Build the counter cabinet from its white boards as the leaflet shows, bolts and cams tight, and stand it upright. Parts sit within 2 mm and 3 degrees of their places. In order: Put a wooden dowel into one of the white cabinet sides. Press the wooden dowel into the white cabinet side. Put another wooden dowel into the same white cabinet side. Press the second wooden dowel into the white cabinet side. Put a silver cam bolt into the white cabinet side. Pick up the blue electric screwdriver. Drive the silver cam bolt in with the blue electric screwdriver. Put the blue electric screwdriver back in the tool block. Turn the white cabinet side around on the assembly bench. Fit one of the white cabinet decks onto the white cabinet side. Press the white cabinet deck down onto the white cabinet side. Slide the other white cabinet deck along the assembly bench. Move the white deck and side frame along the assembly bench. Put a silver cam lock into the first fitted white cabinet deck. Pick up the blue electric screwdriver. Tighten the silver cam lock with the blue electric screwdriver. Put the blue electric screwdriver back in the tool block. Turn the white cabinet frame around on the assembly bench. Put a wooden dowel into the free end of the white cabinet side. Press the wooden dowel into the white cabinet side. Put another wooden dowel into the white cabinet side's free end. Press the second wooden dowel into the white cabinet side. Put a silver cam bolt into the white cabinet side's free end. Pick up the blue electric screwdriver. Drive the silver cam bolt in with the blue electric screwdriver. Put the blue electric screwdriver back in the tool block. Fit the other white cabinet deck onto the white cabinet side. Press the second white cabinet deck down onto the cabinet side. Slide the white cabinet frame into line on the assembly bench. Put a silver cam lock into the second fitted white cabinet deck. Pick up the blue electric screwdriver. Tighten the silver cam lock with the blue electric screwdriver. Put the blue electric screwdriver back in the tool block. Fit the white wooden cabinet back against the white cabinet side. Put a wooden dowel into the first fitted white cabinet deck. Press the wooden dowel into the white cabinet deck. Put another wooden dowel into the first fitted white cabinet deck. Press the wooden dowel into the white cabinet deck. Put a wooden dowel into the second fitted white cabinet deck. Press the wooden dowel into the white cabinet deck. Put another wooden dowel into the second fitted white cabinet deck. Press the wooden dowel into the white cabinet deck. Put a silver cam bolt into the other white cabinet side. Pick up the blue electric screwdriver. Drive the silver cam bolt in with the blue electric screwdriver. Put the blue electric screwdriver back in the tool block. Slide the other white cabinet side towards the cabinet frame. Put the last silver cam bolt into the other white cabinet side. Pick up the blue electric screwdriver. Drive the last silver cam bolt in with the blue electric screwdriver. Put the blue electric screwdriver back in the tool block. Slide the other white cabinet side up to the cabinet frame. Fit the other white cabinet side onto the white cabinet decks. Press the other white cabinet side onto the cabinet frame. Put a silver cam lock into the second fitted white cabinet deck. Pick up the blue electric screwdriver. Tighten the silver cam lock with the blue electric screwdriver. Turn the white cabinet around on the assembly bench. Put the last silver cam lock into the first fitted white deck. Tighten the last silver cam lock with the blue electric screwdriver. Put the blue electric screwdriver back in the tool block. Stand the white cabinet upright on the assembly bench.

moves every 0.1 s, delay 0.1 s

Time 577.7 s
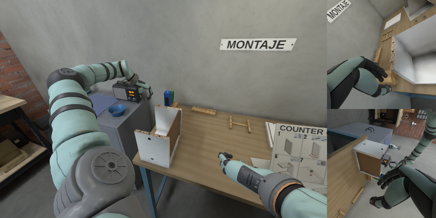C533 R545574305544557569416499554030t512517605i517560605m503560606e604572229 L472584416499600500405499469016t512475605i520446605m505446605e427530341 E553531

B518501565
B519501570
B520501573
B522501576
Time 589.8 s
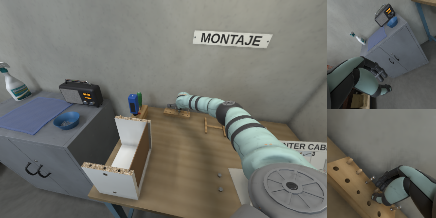C538 R532635431503599513517487598015t513526604i520553605m505554605e561568341 L314582228500600499519499402016t512475605i520446605m505446605e382529176 E470535

Rm500495500
Rt500504500i500496500m500496500
Rt500503499i499499500m500498499
Rt500505499i499498500m500497499
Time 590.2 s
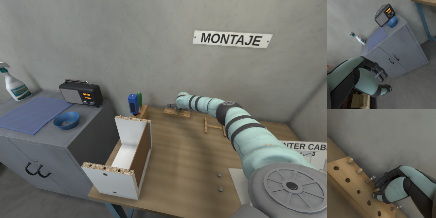C538 R532635431503599513517487598006t513531605i520549605m505548605e561568341 L314582228500600499519499402016t512475605i520446605m505446605e382529176 E470535

Rt500505499
Rt500504499
Ri500498499m500498499
Ri500497499
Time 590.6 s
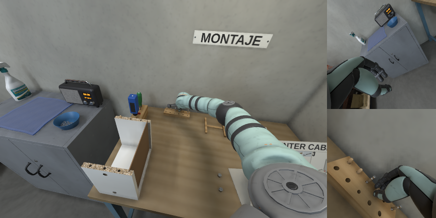C538 R532635431503599513517487598002t513533604i520549605m505547605e561568341 L314582228499600499519499402016t512475605i520446605m505446605e382529176 E470535

R501498499
R501494499
R501490500t500503499e500492502
R501485500
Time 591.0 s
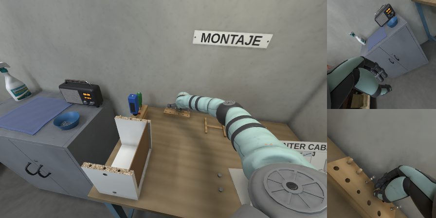C538 R533634431503599513517486598001t513533604i520548605m505546604e562566341 L314582228500600499519499402016t512475605i520446605m505446605e382529176 E470535

R499481497500499500500
R495476490500495500500
R489473481500491500500
R482469472501489500500
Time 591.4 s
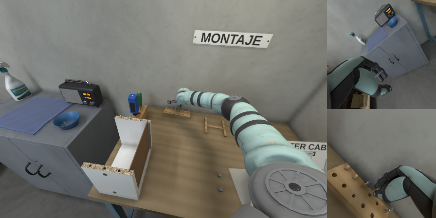C538 R531625428502599514512486598001t513533604i520548605m505546604e569559340 L314582228500600499519499402016t512475605i520446605m505446605e382529176 E470535

R476467465501489501500
R473467460500489501500
R471468458499488500500
R470468457499488500500
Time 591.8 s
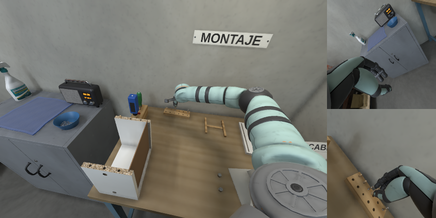C538 R520612413499599516496484599001t513533604i520548605m505546604e578551338 L314582228499600499519499402016t512475605i520446605m505446605e382529176 E470535

R470468457500489500500e507480496
R470469457500489500500
R470470457499489500500
R470470457499489501500
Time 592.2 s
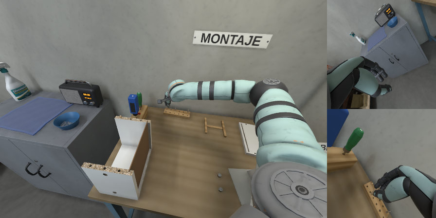C538 R506599395497599516479484596001t513533604i520548605m505546604e580543336 L314583229500600499519499402016t512475605i520446605m505446605e382529176 E470535

R470470456500488501500
R469471456500488500500
R469472456500488500500
R469473455500487500500
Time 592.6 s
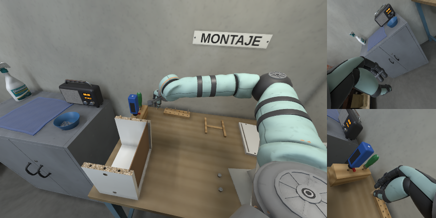C538 R492586376494599516463483591001t513533604i520548605m505546604e577539337 L314583229500600499519499402016t512475605i520446605m505446605e382529176 E470535

R470477456500487500500e483486504
R475487464500487501500
R483495475499489501500
R493498487499493500500
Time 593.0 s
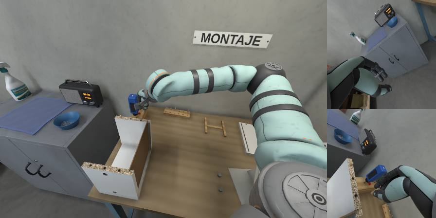C538 R480579359491598515446482583001t513533604i520548605m505546604e572535339 L314582229500600499519499402016t512475605i520446605m505446605e382529176 E470535

hold
hold
R501499500
R501500499499500501500
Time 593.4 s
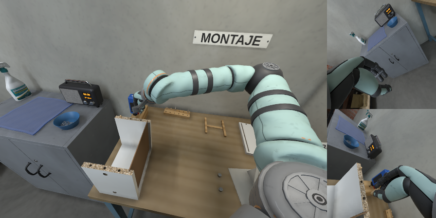C538 R479579357491599514443483581001t513533604i520548605m505546604e571535339 L314582228499600499519499402016t512475605i520446605m505446605e382529176 E470535

R502505499496500500500
R503509500494500500500
R503509500495500500500
R502507500
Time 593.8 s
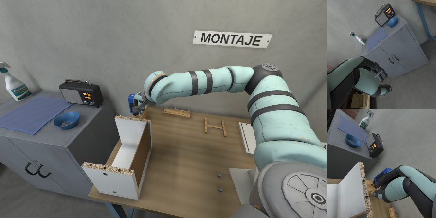C538 R479582357490599508443488581001t513533604i520548605m505546604e572536339 L314582229500600499519499402016t512475605i520446605m505446605e382529176 E470535

R502506500
R501505499
R501502499t501503499m500499500
hold
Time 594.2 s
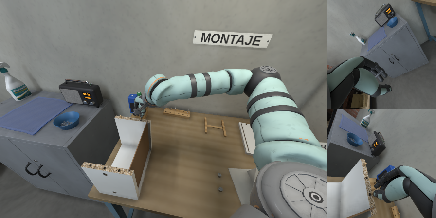C538 R479585357491599507443489582001t513533604i520548605m505546604e572538339 L314582228500600499519499402016t512475605i520446605m505446605e382529176 E470535

hold
hold
hold
hold
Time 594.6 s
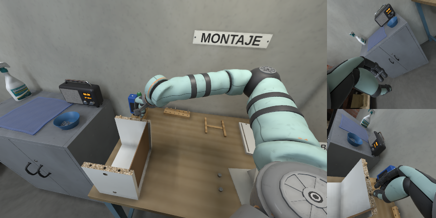C538 R479585357491599507443489582001t513534604i520548605m505546605e572538339 L314582228500600499519499402016t512475605i520446605m505446605e382529176 E470535

R503499499
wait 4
R501499500
R501500500
R501501500
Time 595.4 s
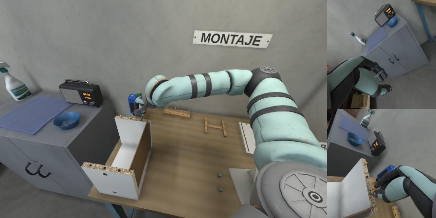C538 R479585357491599507443489582001t513534604i520548605m505546605e572538339 L314582228500600499519499402016t512475605i520446605m505446605e382529176 E470535

R501502500
hold
R502501499
hold
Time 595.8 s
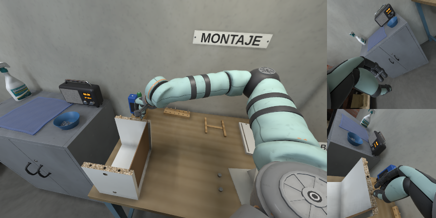C538 R479586357491599507443489581001t513534604i520548605m505546605e572538339 L314582228500600499519499402016t512475605i520446605m505446605e382529176 E470535

hold
hold
Rt500501500i499499500
Rt500499500i500499500m500499500
Ri500501500m500501500
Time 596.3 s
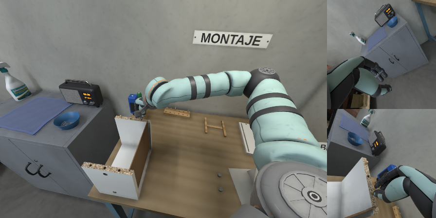C538 R479586357491599507443489581001t513533604i520548605m505546605e572538339 L314582229500600499519499402016t512475605i520446605m505446605e382529176 E470535

Rt500498500i500502500m500502500
Rt500498500i500503500m500503500
Rt500497500i500503500m500504500
Rt500495500i500504500m500506500
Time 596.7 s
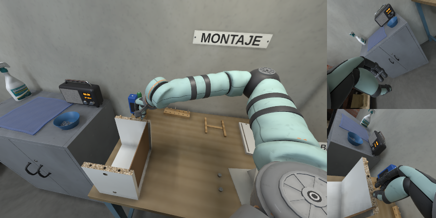C538 R479587357491599507443489582006t513531604i520551605m505549605e572538339 L314582228500600499519499402016t512475605i520446605m505446605e382529176 E470535

Rt500495500i500503500
hold
Rt500497500
R501496500
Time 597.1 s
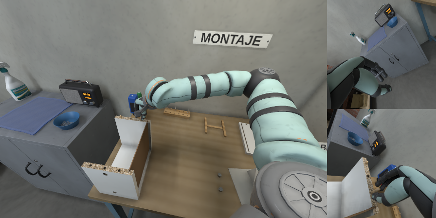C538 R479586357491599507443489581015t513526604i520554605m506553605e572538339 L314582228500600499519499402016t512475605i520446605m505446605e382529176 E470535

R501491500
R501488500499500499500
R500489502498500498500
R497492506497500496500
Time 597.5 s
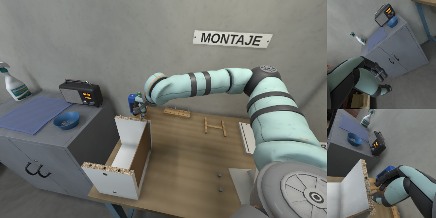C538 R479583358492600505443491582016t513525604i520554605m506553605e571536339 L314582228500600499519499402016t512475605i520446605m505446605e382529176 E470535

R493497510495501493500
R493499509496501493500
R497499505498500497500
hold
